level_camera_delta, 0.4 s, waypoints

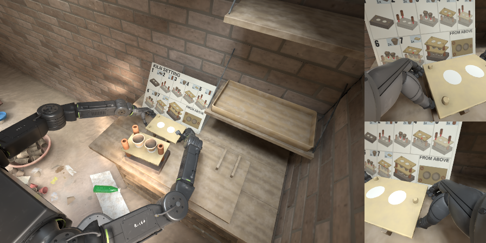R 39 836 591, -52 79 32, 56 3 83, 67, tips 3 3 104, 11 84 104, 2 81 105, -11 78 102, -23 79 90. L -139 836 694, 53 80 -28, -42 -4 -91, 70, tips 3 1 103, 11 -83 104, 2 -78 105, -11 -78 102, -23 -79 90. Base. Camera 897, 4 77 64, 100 -5 0

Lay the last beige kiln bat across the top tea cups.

R491487504501498501485t510501501i506494502m502499500r500501500 L507486493500503498486t510499502i507505502m502501500r500500500l500500500 B500500500
